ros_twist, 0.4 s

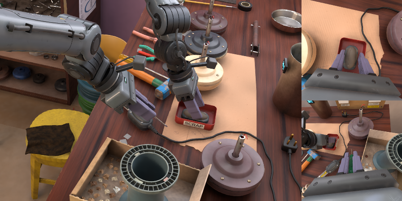R 543 -73 167, 67 23 -71, 32 -95 0, 13. L 658 115 42, 50 0 -87, 1 -100 0, 43. Camera 642 -720 782, -11 74 -66, 97 23 9

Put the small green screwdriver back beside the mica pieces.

right_twist: {linear: {x: -0.002, y: 0.043, z: -0.008}, angular: {x: 0.27, y: -0.03, z: -0.07}}
right_gripper: {position: 0.000}
left_twist: {linear: {x: -0.059, y: 0.004, z: 0.130}, angular: {x: -0.43, y: 0.10, z: 0.31}}
left_gripper: {position: 0.030}
